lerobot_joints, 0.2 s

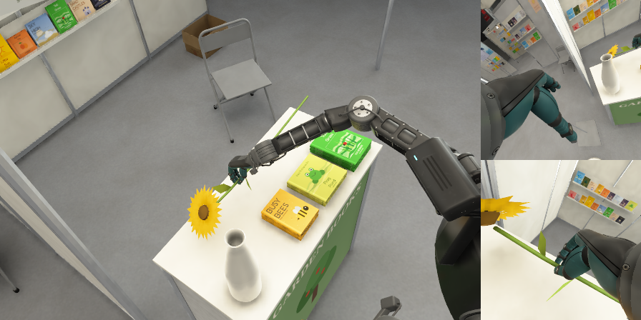R joints 100 48 -123 71 -108 36 -111, 724 -402 1186, 13 16 -98, 90 -44 5, 4, tips 15 37 124, 21 56 125, 4 56 125, -12 55 122. L joints -4 125 42 99 123 -77 20, 451 305 1641, 2 -3 -100, -97 22 -3, 96, tips 15 12 123, 21 -106 124, 4 -106 125, -13 -107 122. Torso joints 596. Base. Camera 483 511 2452, 15 -62 -77, -99 -11 -10
{"right_j1.pos": 99.8, "right_j2.pos": 48.0, "right_j3.pos": -123.4, "right_j4.pos": 70.5, "right_j5.pos": -107.7, "right_j6.pos": 35.5, "right_j7.pos": -110.7, "right_grip.pos": 5, "right_thumb_x.pos": 15.3, "right_thumb_y.pos": 37.1, "right_thumb_z.pos": 124.2, "right_index_x.pos": 21.2, "right_index_y.pos": 56.5, "right_index_z.pos": 125.5, "right_middle_x.pos": 4.0, "right_middle_y.pos": 56.5, "right_middle_z.pos": 125.2, "right_ring_x.pos": -11.6, "right_ring_y.pos": 55.5, "right_ring_z.pos": 121.6, "left_j1.pos": -3.7, "left_j2.pos": 124.6, "left_j3.pos": 42.2, "left_j4.pos": 98.9, "left_j5.pos": 122.5, "left_j6.pos": -77.2, "left_j7.pos": 20.0, "left_grip.pos": 100, "left_thumb_x.pos": 15.0, "left_thumb_y.pos": 12.0, "left_thumb_z.pos": 123.1, "left_index_x.pos": 21.1, "left_index_y.pos": -105.6, "left_index_z.pos": 124.2, "left_middle_x.pos": 4.0, "left_middle_y.pos": -106.2, "left_middle_z.pos": 125.3, "left_ring_x.pos": -12.6, "left_ring_y.pos": -106.9, "left_ring_z.pos": 121.5, "t1.pos": 596.2, "forward.pos": 0.0, "left.pos": 0.0, "turn_left.pos": 0.0}

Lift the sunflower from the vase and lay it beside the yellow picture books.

{"right_j1.pos": 95.0, "right_j2.pos": 45.6, "right_j3.pos": -124.2, "right_j4.pos": 66.7, "right_j5.pos": -109.1, "right_j6.pos": 31.4, "right_j7.pos": -108.8, "right_grip.pos": 0, "right_thumb_x.pos": 15.5, "right_thumb_y.pos": 59.1, "right_thumb_z.pos": 115.2, "right_index_x.pos": 20.2, "right_index_y.pos": 43.4, "right_index_z.pos": 120.2, "right_middle_x.pos": 4.5, "right_middle_y.pos": 51.5, "right_middle_z.pos": 123.0, "right_ring_x.pos": -11.9, "right_ring_y.pos": 52.5, "right_ring_z.pos": 120.2, "left_j1.pos": -3.8, "left_j2.pos": 124.6, "left_j3.pos": 42.2, "left_j4.pos": 98.8, "left_j5.pos": 122.6, "left_j6.pos": -77.2, "left_j7.pos": 20.0, "left_grip.pos": 100, "left_thumb_x.pos": 15.0, "left_thumb_y.pos": 12.0, "left_thumb_z.pos": 123.1, "left_index_x.pos": 21.1, "left_index_y.pos": -105.6, "left_index_z.pos": 124.2, "left_middle_x.pos": 4.0, "left_middle_y.pos": -106.2, "left_middle_z.pos": 125.3, "left_ring_x.pos": -12.6, "left_ring_y.pos": -106.9, "left_ring_z.pos": 121.5, "t1.pos": 595.7, "forward.pos": 0.0, "left.pos": 0.0, "turn_left.pos": 0.0}
